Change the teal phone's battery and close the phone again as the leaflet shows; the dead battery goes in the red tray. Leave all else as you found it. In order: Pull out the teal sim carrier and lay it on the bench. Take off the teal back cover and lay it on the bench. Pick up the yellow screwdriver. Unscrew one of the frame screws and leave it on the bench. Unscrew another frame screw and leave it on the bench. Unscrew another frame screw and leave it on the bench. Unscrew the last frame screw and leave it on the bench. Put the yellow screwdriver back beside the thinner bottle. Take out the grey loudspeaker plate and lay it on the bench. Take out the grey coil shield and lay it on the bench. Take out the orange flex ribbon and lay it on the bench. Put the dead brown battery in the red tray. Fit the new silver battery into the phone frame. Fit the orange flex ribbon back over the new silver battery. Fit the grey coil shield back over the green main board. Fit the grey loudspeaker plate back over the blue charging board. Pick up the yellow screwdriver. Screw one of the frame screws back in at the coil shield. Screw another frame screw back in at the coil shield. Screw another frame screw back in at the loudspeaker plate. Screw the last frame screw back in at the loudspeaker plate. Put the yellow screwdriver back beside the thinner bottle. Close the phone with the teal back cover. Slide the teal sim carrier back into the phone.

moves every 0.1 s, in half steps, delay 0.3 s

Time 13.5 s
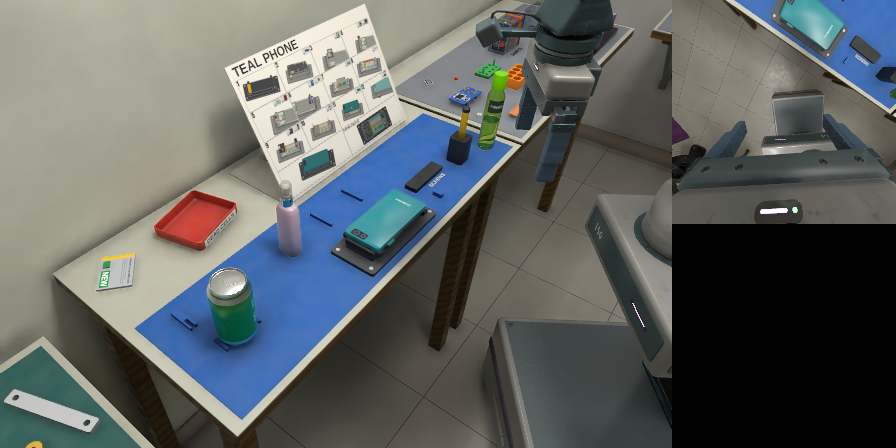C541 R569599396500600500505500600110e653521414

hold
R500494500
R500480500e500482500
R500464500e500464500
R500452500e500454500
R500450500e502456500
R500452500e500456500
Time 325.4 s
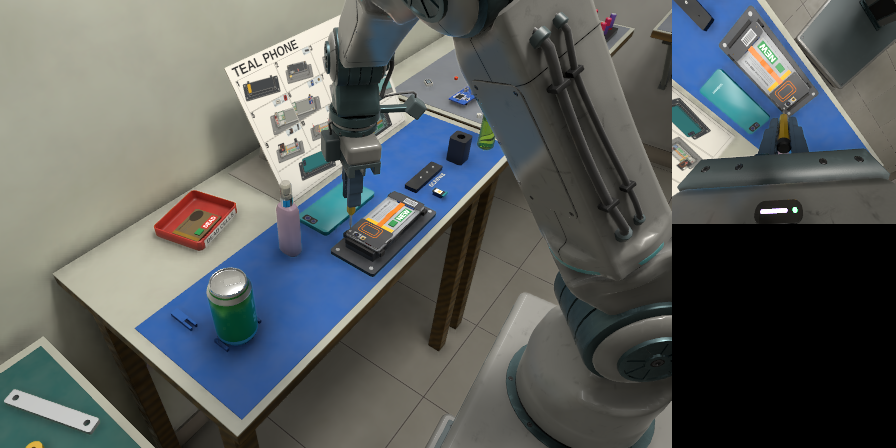C541 R512631411499600500510500400014e523524339

hold
hold
hold
R500506500500552500500
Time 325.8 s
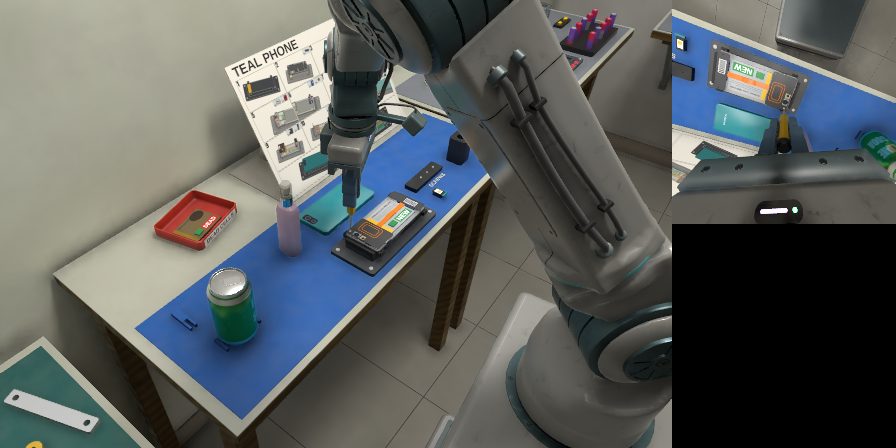C541 R511631411500600500475500403014e519526336

R500506500499592498500
R500506500499576498500
R499506498500534500500
hold
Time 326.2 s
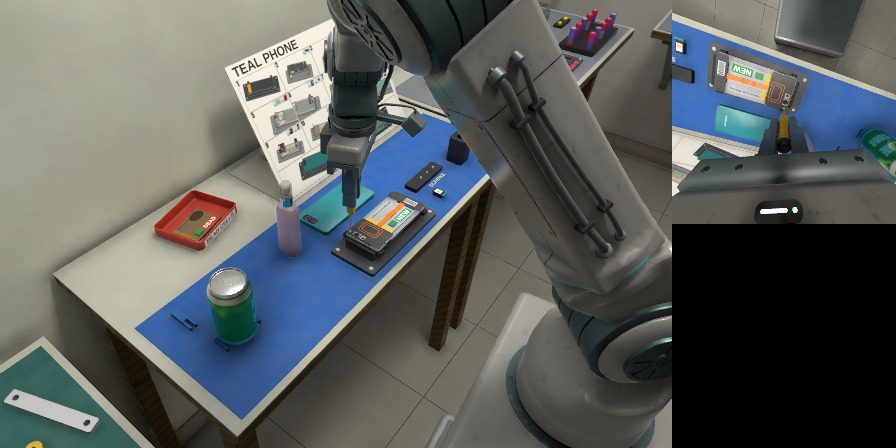C541 R512631411500600500455500411014e516529335

hold
hold
hold
hold
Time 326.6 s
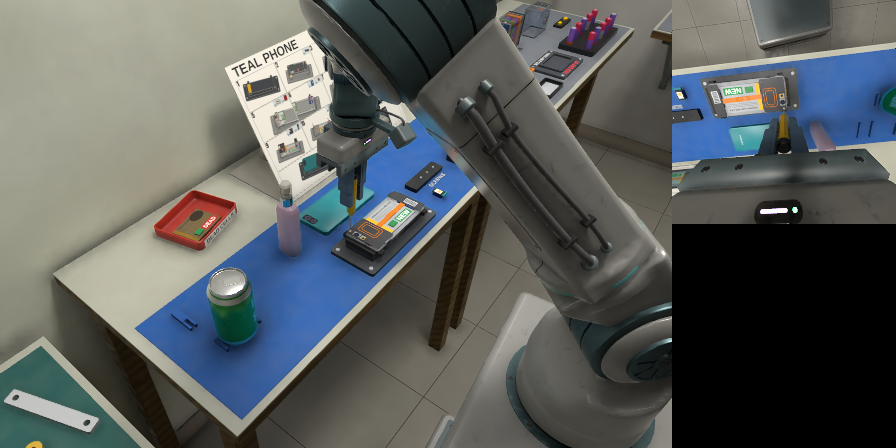C541 R512631411500600500435500424014e514530334

R500506500499550498500
R499506498499592498500
R499506498500576497500
R499506498502532499500
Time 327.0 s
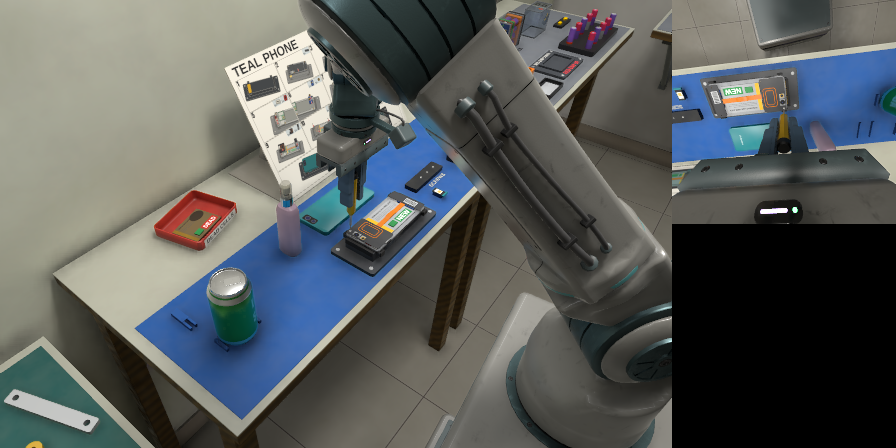C541 R512631411499600500427499431014e513531333

R500506500500508500500
hold
hold
hold
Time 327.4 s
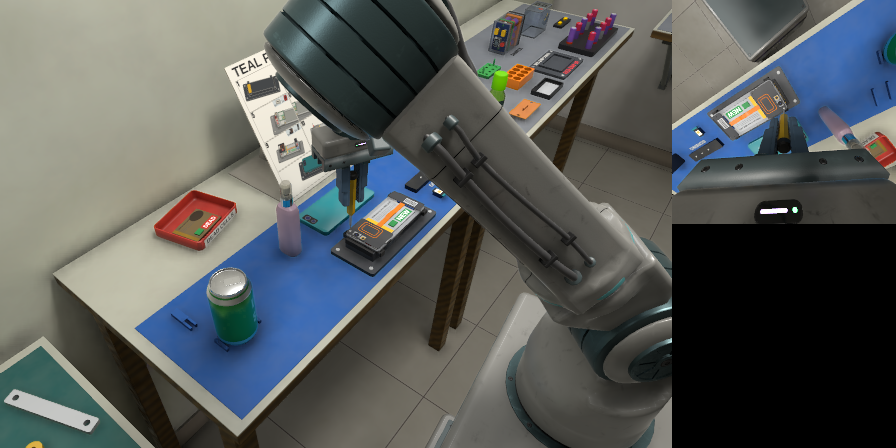C541 R511631411500600500409500458014e509535331

hold
R500506500499538498500
R500506500499570498500e466538487
R499506498499558498500
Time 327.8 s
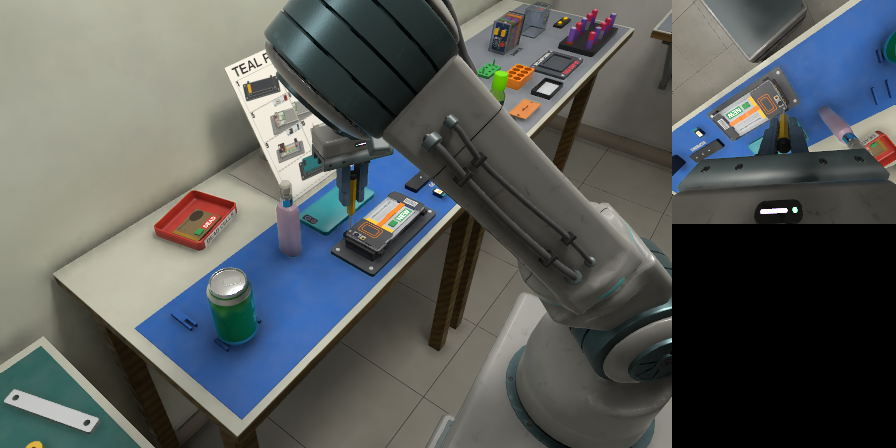C541 R511631411500600500409500459014e509535331

R499506498502526499500
hold
hold
hold
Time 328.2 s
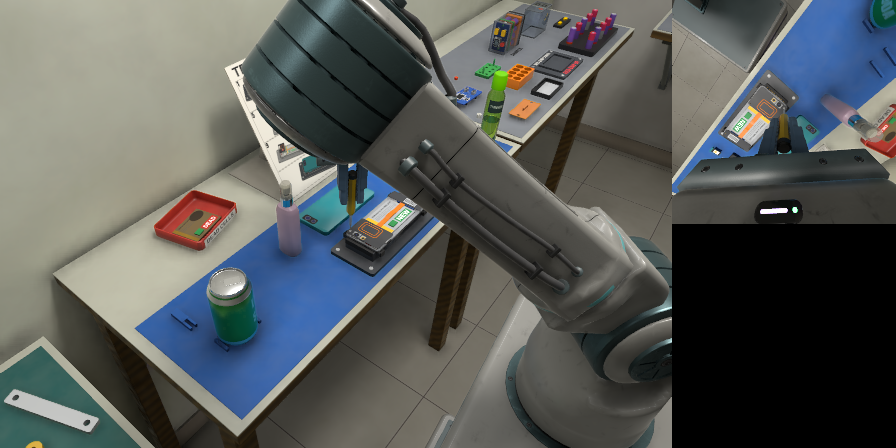C541 R511631411500600500401500490014e505540329

hold
hold
hold
R501496502500498500500
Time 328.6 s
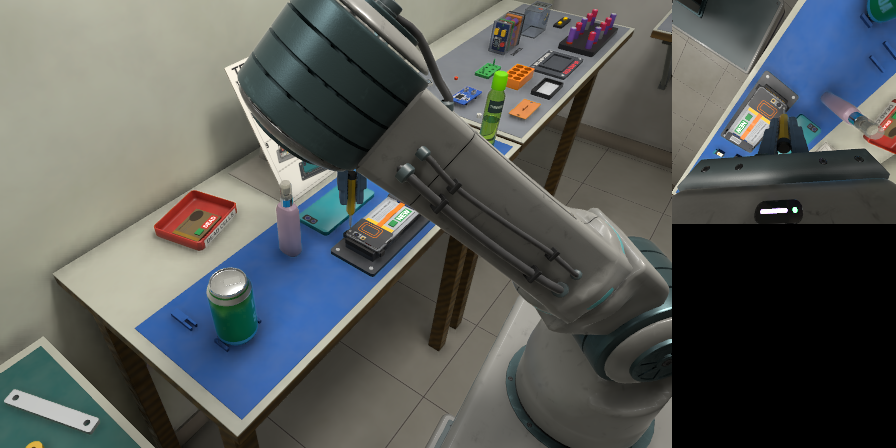C541 R511631411500600500400500491014e505540329

R505490506500490500500
R513484518500472500500
R522486529500454500500
R528486539500434500500
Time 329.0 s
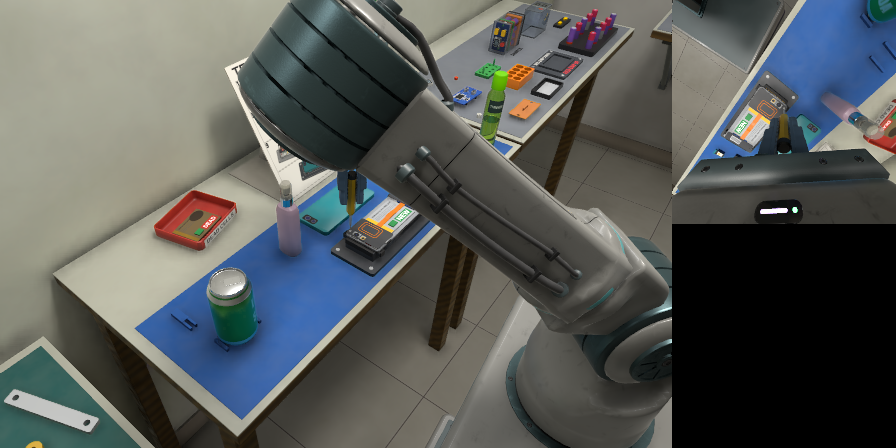C541 R512631411500600500401500489014e505539330

R533486545500422503500
R536484548500416503500
R539488548501416502500
R538490547503416500500
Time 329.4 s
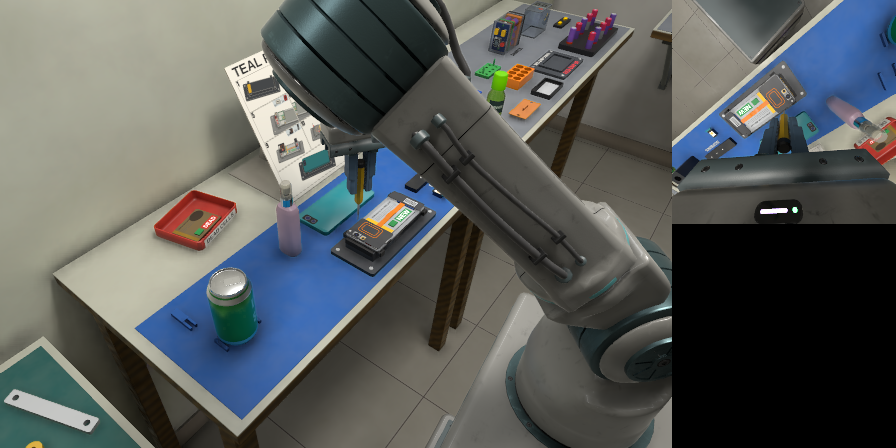C541 R516628417501600500411500454014e511533338

R538494547501416502500
R537496550501414502500
R537498550501414502500
R537500550501414502500
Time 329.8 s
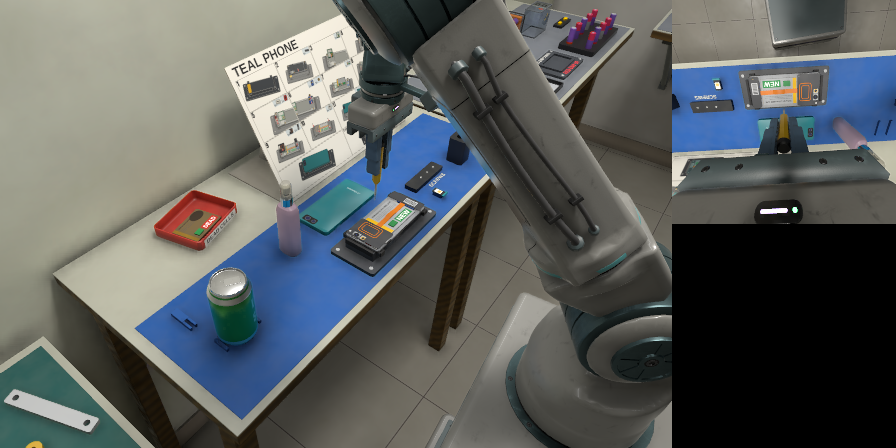C541 R524626427500600500452500412014e521527350

R539504548500416500500e527498553
R538510547500416500500e524502553
R536516548501416502500e526504554
R536520548501416502500
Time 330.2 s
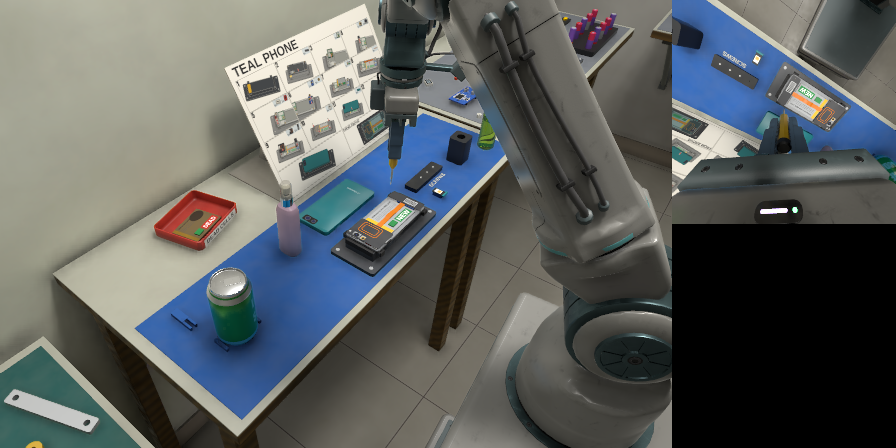C541 R532626437500600500511500401014e528525361

R536524548501416502500
R533528545501420502500
R532530541501428502500
R527526535503440500500
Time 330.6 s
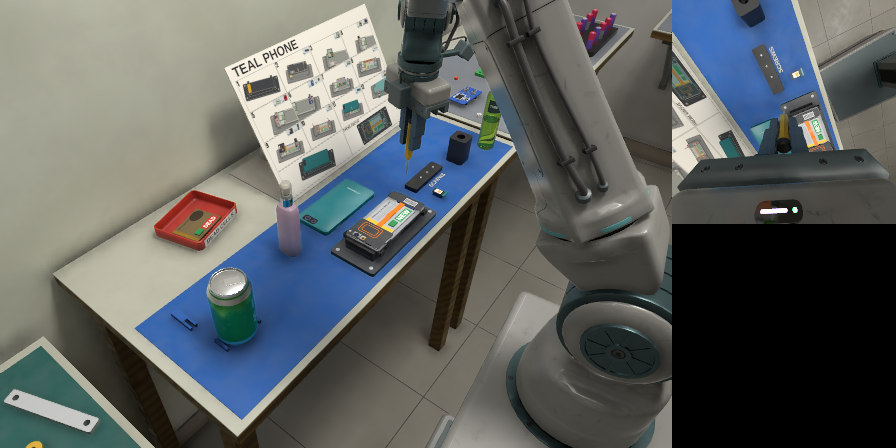C541 R539629447500600500565500424014e534526372

R522520526502450499500
R514512517500466500500
R508508512500480500500
R504504505500490500500
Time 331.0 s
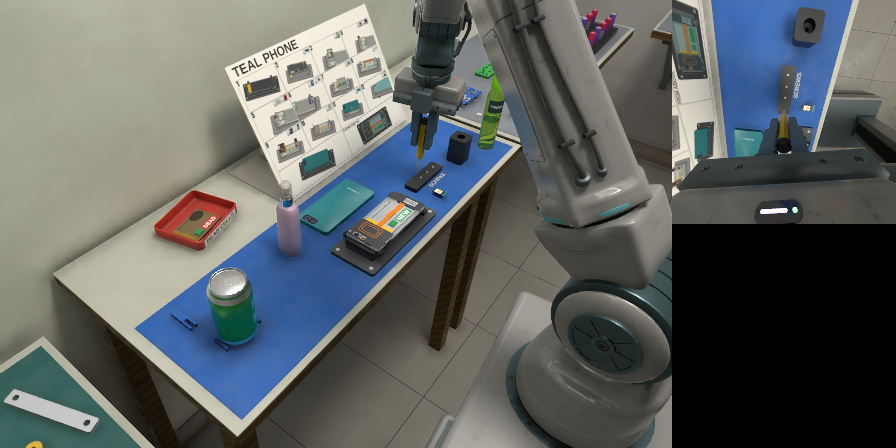C541 R546635455500600500593500463014e538529381

hold
R500500500
hold
hold
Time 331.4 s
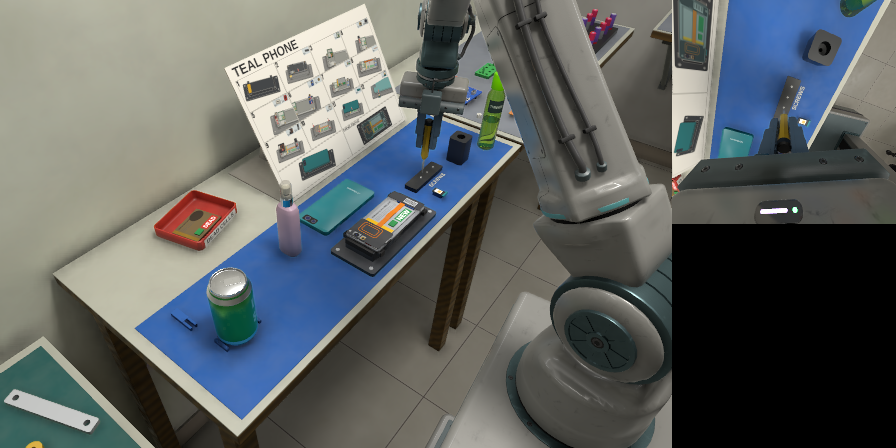C541 R547637457500600500597500476014e539530383

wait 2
R500504500
R499508498
R499508498
R500506500
R500506500
